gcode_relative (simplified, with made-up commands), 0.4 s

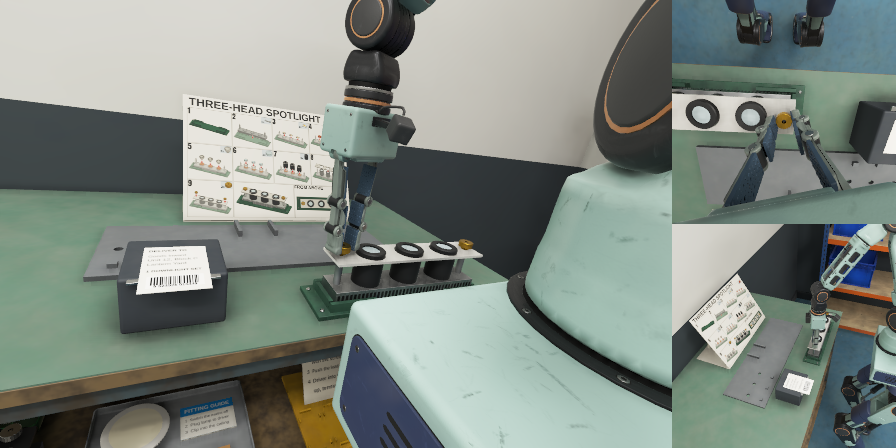R 363 23 113, -1 0 -100, -30 95 0, 24. Base. Camera -36 254 291, 83 -45 -33, -42 -90 15

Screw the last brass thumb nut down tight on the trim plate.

G91 G1 X0.1 Y0.0 Z-0.6 A0.0 B0.0 C0.0 S12.6
